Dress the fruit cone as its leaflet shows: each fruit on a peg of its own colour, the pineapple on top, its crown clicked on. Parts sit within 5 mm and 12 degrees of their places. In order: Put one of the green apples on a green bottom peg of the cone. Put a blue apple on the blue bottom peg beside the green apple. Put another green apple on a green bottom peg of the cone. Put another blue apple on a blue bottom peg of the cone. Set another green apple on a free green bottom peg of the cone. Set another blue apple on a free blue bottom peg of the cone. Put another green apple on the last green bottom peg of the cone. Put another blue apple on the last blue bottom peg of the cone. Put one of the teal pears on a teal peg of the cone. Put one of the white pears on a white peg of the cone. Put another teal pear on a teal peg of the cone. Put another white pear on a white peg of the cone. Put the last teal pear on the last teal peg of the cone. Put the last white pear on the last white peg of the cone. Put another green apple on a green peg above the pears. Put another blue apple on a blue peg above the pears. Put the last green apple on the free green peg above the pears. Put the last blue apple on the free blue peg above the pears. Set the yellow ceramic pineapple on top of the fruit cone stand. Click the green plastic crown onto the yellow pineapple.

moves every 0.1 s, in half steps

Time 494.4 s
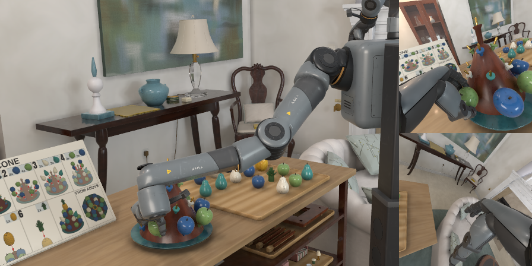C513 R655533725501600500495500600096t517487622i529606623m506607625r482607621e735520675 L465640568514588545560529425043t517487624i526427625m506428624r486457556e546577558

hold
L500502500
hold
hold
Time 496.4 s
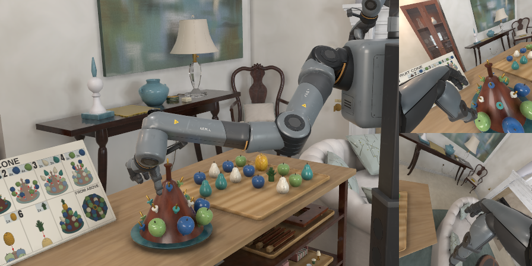C513 R655533724501600500495500600096t517487622i529606623m506607625r482607621e735520675 L463604566511592538562524425062t517493624i527414625m506414625r487460566e556570545

L486428555492496502500
L478454582492496502500e494506508
L476486597492496502500e482526525
L475510604494498502500
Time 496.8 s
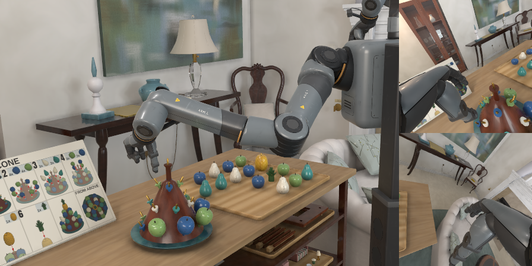C513 R655533724501600500496500600096t517487622i529606623m506607625r482607621e735520675 L459596581509594533563520425062t517493624i527414625m506414625r487460566e555571547

L475520602494498502500
L474522600494496502500
L474524600494496502500
L477524603494498502500
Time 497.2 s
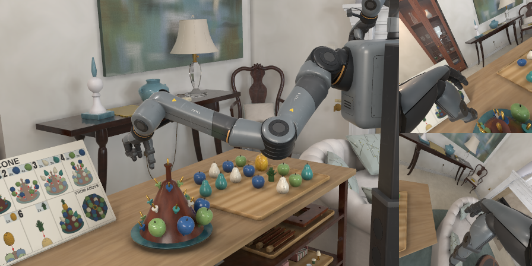C513 R655533724501600500496500600096t517487622i529606623m506607625r482607621e735520675 L453601606508595529565517426062t517493624i527414625m506414625r487460566e549575553

L484524603492498502500
L488526604493496504500
L494526603495496503500
L502524603494496502500
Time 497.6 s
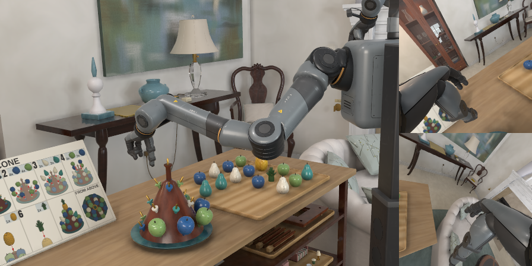C513 R655533725501600500495500600096t517487622i529606623m506607625r482607621e735520675 L451606626506597524566514426062t517493624i527414625m506414625r487460566e543577561

L510526603492496502500
L517526603492498502500
L522526602492498502500
L530526598492496502500
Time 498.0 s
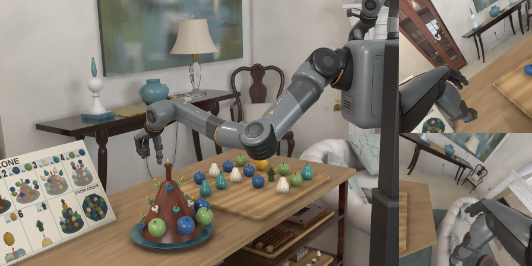C513 R655533725501600500496500600096t517487622i529606623m506607625r482607621e735520675 L456612651505598517568510427062t517493624i527414625m506414625r487460566e539580570

L537526596494496502500
L543524594494496502500
L550524590494498502500
L556524589494498502500
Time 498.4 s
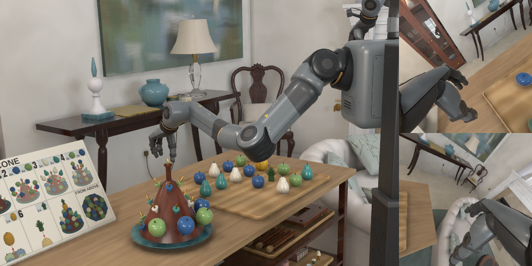C513 R655533725501600500496500600096t517487622i529606623m506607625r482607621e735520675 L465617669504599513569507428062t517493624i527414625m506414625r487460566e538584579

L558526586494496502500
L560526586494496502500
L563524583492498502500
L563524583492498502500
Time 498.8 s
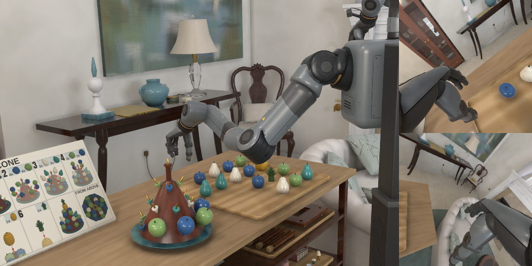C513 R655533725501600500496500600096t517487622i529606623m506607625r482607621e735520675 L480623690502600507571504430062t517493624i527414625m506414625r487460566e540589590

L561526583494498502500
L559532582494498502500
L551552569494496502500
L539568554494496500500
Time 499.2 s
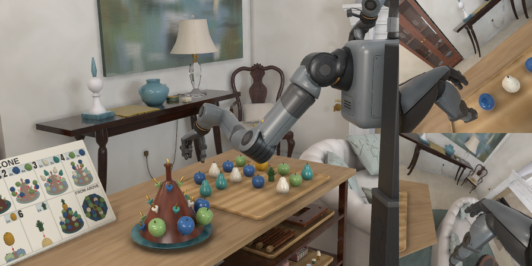C513 R655533725501600500496500600096t517487622i529606623m506607625r482607621e735520675 L491630705501600503572502431062t517493624i527414625m506414625r487460566e543593604

L523564531494498500500
L509550512
L502532501
L499514498
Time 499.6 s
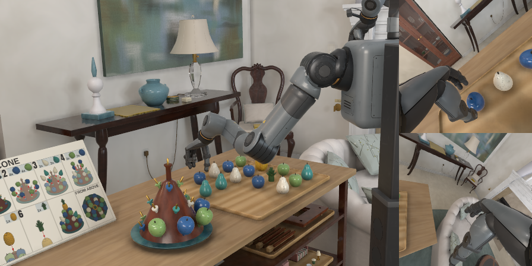C513 R655533725501600500495500600096t517487622i529606623m506607625r482607621e735520675 L495641709501600500573499431062t517493624i527414625m506414625r487460566e545595609

hold
hold
L500502500
hold
L500506500t500498500i500502500m500503500
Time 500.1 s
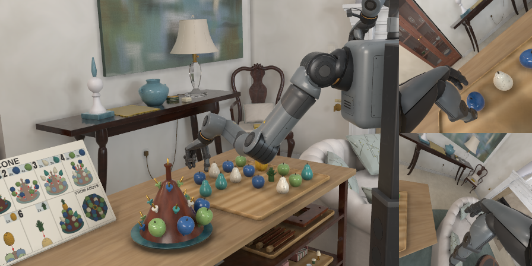C513 R655533725501600500495500600096t517487622i529606623m506607625r482607621e735520675 L495641709501600500573499432061t517493624i527414625m506414625r487460566e545595609

L501528502498498501500t500496500i500505500m500505500
L501548504t500496500m500505500
L503552503t500496500i500505500m500505500
L502542501t500496500i500505500m500505500
